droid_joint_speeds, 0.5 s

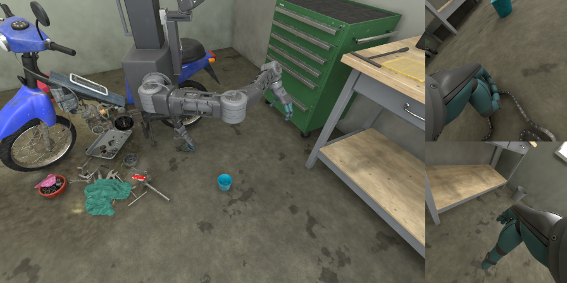R joints 91 18 -91 79 -121 97 -71, 633 -68 684, 0 10 -100, 67 -74 -7, 96, tips 15 -12 123, 21 106 124, 4 106 125, -13 107 122. L joints -12 2 18 18 -52 32 16, 79 252 2, -7 3 -100, -92 38 8, 0, tips 18 -37 106, 19 -52 108, 7 -44 64, -10 -42 57. Torso joints 6. Base. Camera 295 -974 1370, -1 70 -72, 100 2 0

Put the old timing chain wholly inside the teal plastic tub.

[0.00, 0.00, 0.00, -0.01, 0.00, 0.00, 0.00, 0.00, 0.000, 0.000, 0.000, 0.000, 0.000, 0.000, 0.000, 0.000, 0.000, 0.000, 0.000, 0.000, -0.06, -0.04, -0.04, 0.18, 0.00, 0.04, 0.06, 1.00, 0.000, 0.000, 0.000, 0.000, 0.000, 0.000, 0.000, 0.000, 0.000, 0.000, 0.000, 0.000, 0.000, 0.000, 0.000, 0.000]
